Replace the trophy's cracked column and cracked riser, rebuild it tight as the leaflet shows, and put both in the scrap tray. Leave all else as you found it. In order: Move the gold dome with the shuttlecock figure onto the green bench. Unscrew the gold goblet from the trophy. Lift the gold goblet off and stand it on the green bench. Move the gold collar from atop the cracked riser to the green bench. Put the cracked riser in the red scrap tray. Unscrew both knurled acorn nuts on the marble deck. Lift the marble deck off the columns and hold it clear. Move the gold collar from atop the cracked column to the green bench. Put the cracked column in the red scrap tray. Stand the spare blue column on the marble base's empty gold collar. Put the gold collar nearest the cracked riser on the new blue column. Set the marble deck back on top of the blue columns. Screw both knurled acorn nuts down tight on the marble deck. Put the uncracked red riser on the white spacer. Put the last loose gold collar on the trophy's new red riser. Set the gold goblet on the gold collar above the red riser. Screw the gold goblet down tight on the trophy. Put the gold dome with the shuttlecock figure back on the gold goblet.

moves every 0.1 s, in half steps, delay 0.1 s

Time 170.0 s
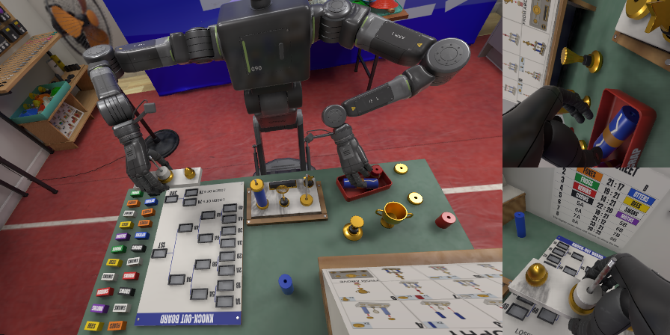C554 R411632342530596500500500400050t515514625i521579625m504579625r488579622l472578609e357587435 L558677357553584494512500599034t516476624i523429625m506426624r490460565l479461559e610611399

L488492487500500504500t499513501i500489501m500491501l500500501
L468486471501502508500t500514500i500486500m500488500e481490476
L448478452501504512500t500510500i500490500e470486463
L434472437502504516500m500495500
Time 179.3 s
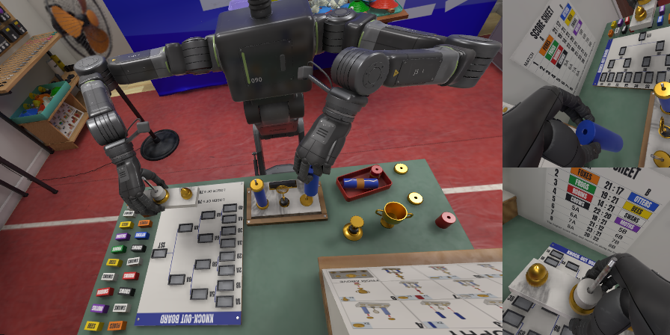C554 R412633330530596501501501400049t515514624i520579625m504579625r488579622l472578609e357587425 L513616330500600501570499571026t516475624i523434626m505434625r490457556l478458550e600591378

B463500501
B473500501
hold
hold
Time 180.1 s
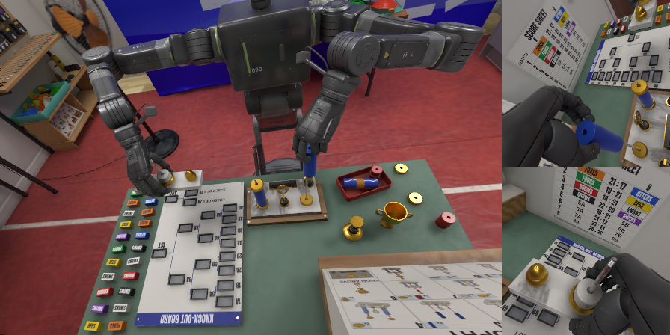C554 R412633342529596501501501400049t514514624i520579625m504579625r488579622l472578609e357587435 L514615342500600501570500571026t514475624i524434625m505434625r490457556l478458550e600591389

hold
hold
hold
Lt503470490m501515494
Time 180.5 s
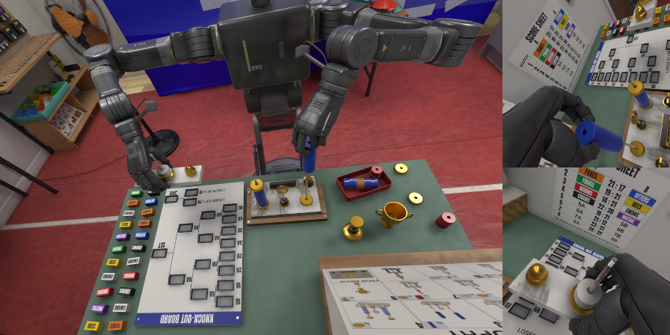C554 R412632343530596500501500400049t514514624i520579625m504579625r488579622l472578609e357587435 L514615343500600500570500571026t513475624i524434625m505434625r490457556l478458550e600591389

hold
L500498504
L496500504
L496510502t504469489
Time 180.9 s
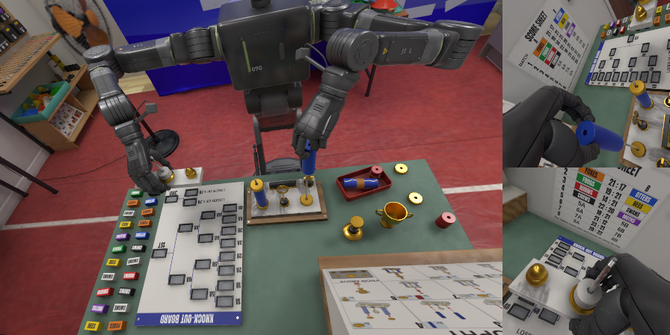C554 R412632343530596501501500400049t514514624i520579625m504579625r488579622l472578609e357587435 L513615343500600500570500571026t513475624i524435625m506434625r490457556l478458550e600591389

L500520500
L502518500
hold
L502498504
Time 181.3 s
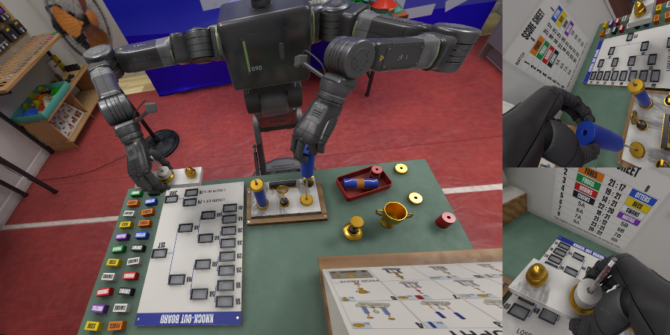C554 R412632342530596501501500400049t514514624i520579625m504579625r488579622l472578609e357587435 L513619342500600500570500571026t514475624i524435625m506434625r490457556l478458550e600593389

Lt505469489
hold
hold
L500500504498500498500
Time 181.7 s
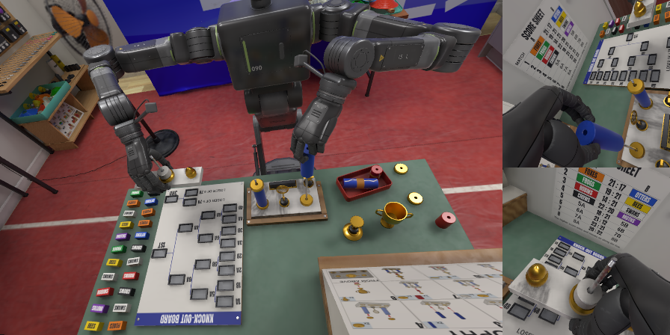C554 R412632343530596501501500400049t514514624i520579625m504579625r488579622l472578609e357587435 L513619342500600500570500571026t515475624i524435625m506434625r490457556l478458550e600593389

L496502504498500496500
L496504504
L500506504
L504516504
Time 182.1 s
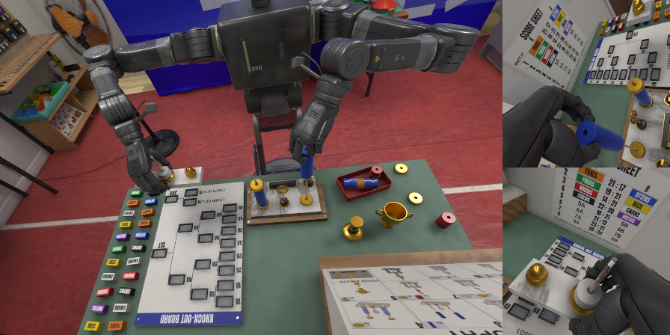C554 R412632342530596501501500400049t514514624i520579625m504579625r488579622l472578609e357587435 L512620343502600499570499571026t515475624i524435625m506434625r490457556l478458550e599593388

L504528504
L502546504
L502560502t505469489
L502566502
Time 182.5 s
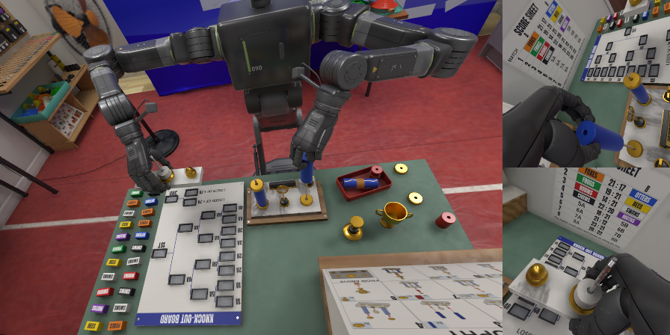C554 R412632342530596501501500400049t514514624i520579625m504579625r488579622l472578609e357587435 L512630343502600499570499571026t515475624i524435625m506434625r490457556l478458550e600598389

L502566502
L502566504
L502568504e505528508
L502566504
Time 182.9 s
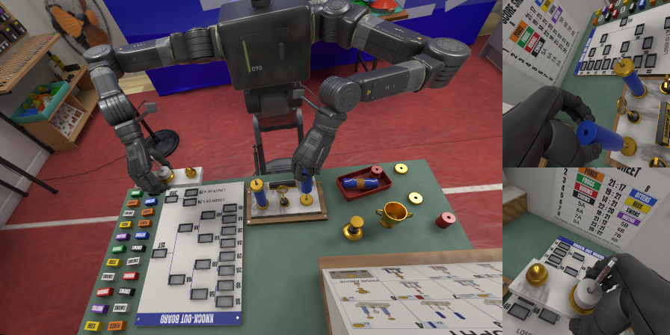C554 R412632342530596501501500400049t514514624i520579625m504579625r488579622l472578609e357587435 L512645342502600499570499571026t516476624i524435625m506435625r490457556l478458550e601605390

L502564504
L502556504
L502542504
L502520504
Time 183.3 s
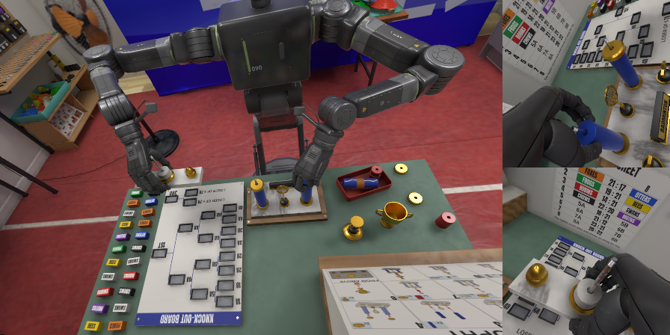C554 R412632342530596501501500400049t514514624i520579625m504579625r488579622l472578609e357587435 L512657343502600499570499571026t516476624i524435625m506435625r490457556l478458550e601611392

L502504504
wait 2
Lt501484496i498508498m500507498
Lt500501500i500501500m500501500
Li500499500m500499500
Lt500501500i500499500m500499500
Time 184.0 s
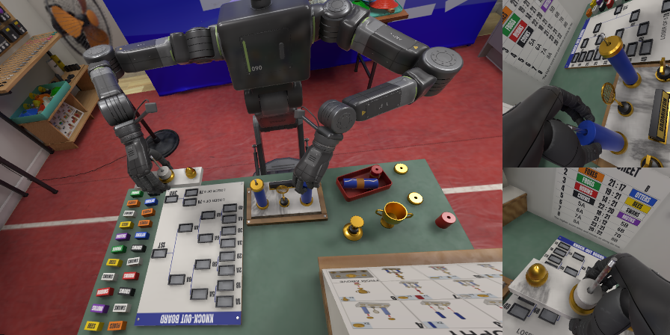C554 R412632342530596501501500400049t514514624i520579625m504579625r488579622l472578609e357587435 L512658343502600499570499571029t516477625i524433626m506434626r490457556l478458550e601611392

Lt500501500i500498500m500498500
L502498502t501502500i500498500m500497500
Lt500507499i500492499m500491499r500501504l500501503
Rt502543486m501488498r499494499l500496500 Lt499508499i500490499m500488499
Lt499505500i500492500m500492500r500502507l501502506
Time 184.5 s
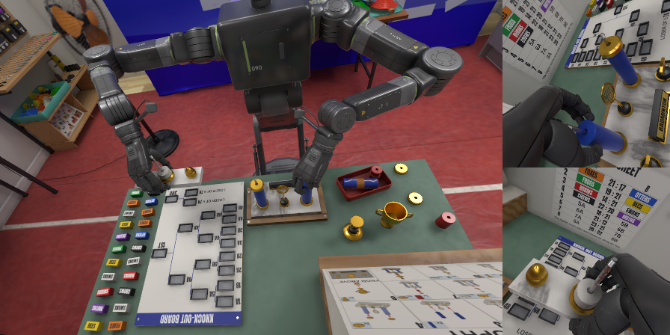C554 R412632343530596501501500400049t515514624i520579625m504579625r488579622l472578609e357587435 L512658343502600499570499571041t516482624i524427625m506426625r490458558l478459552e601611392

Ll501501503
Lr500499503
Lr500500502l500500502
Lr500500502
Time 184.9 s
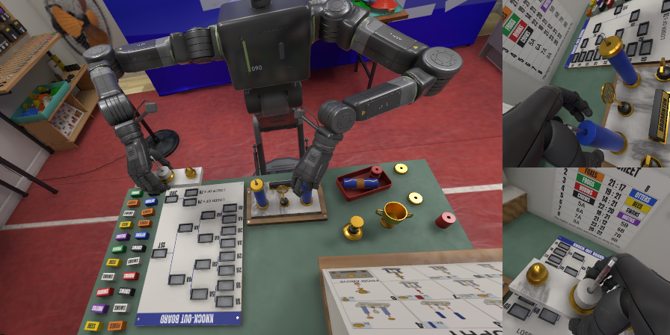C554 R412632342530596501501500400049t515514624i520579625m504579626r486579622l471578609e357587435 L512658343502600499570499571050t515486624i524421625m506421625r490459564l478460557e601611392

hold
Lr500501501l501500502
Lr500501501
hold
L502486504t500505500i500494500m500495500
L502464504t500511500i500489500m500489500
L502442502t500512500i500488500m500488500
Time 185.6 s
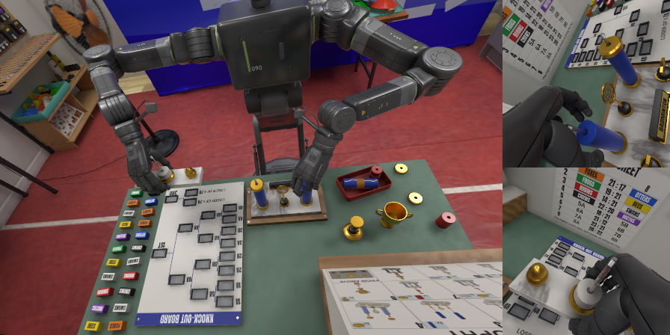C554 R412632342530596501501500400049t515514624i520579625m504579626r486579622l471578609e357587435 L512655343502600499570499571060t515490624i524415626m506415626r490460566l479461559e601610391

L502432502
L508430503
L518432502e510462503
Rt500542486i501478495r501494499 L542454497
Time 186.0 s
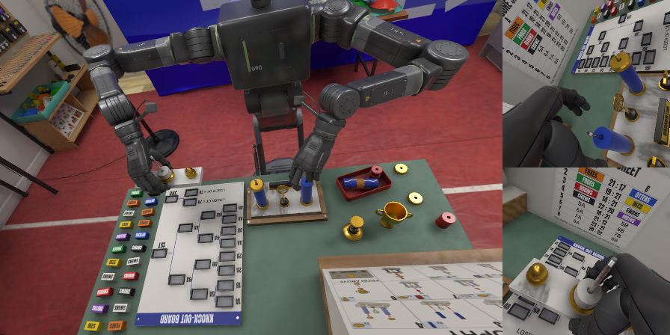C554 R412632342530596501501500400049t515514624i520579625m504579626r486579622l471578609e357587435 L513642343502600499570499571075t515498624i524408626m506408625r490460566l479461559e602603391

L574490494
L598520493
L606530492
L604532493
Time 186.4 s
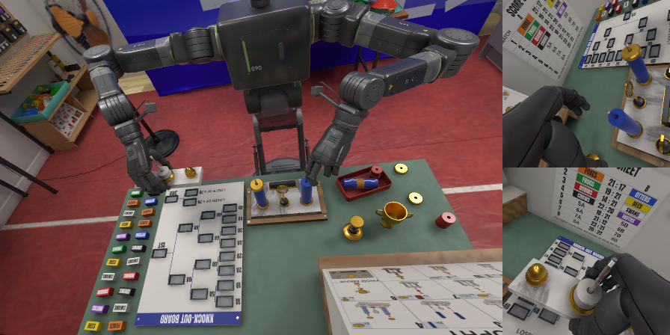C554 R412632342530596501501500400049t515514624i521578625m504579626r487579622l472578609e357587435 L532642341502600499570499571076t515498624i524408626m506408625r490460566l479461559e613603402

L600532491
L598532495
L599532503500500502500
L600534515
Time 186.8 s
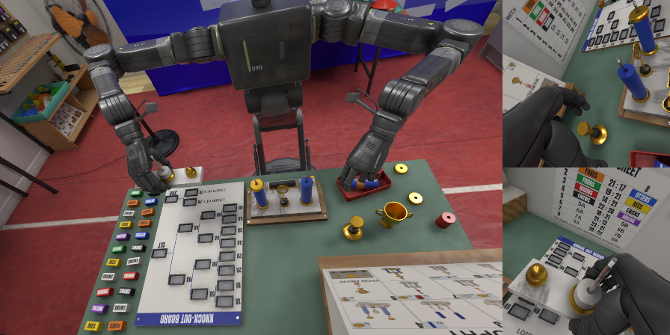C554 R412632342530596501501500400049t515514624i521578625m504579626r487579622l472578609e357587435 L550649339502600499570499571076t515498624i524408626m506408625r490460566l479461559e621605415

L598534527
L591534540
L584532551
L579532560
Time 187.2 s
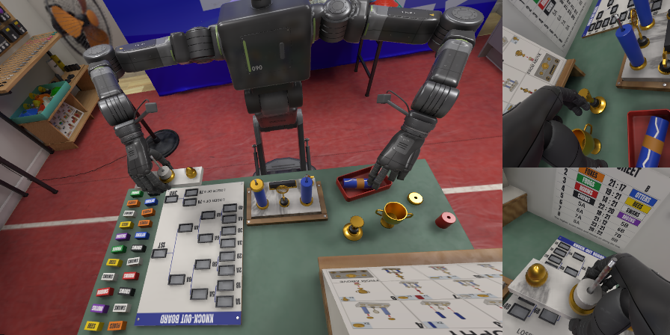C554 R413632342530596501501500400049t515514624i521578625m504579626r487579622l472578609e357587435 L570657345501600499570500571076t515498624i524408626m506408625r490460566l479461559e628603431

L578532566
L574532568
L574534566
L569542561502500502500
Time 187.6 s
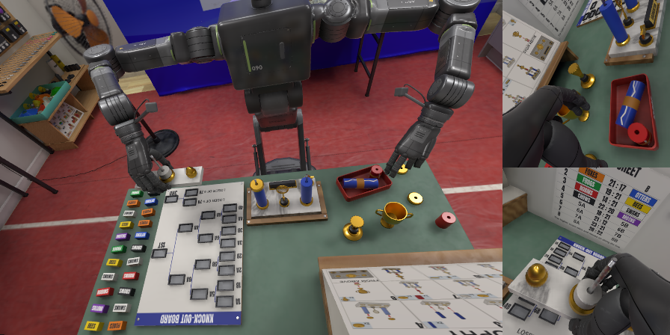C554 R413632343530596501501500400049t515514624i521578625m504579626r487579622l472578609e357587435 L587664359501600499570500571076t515498624i524408626m506408625r490460566l479461559e631597448

L560552552
L545562539
L529570525
L518566514
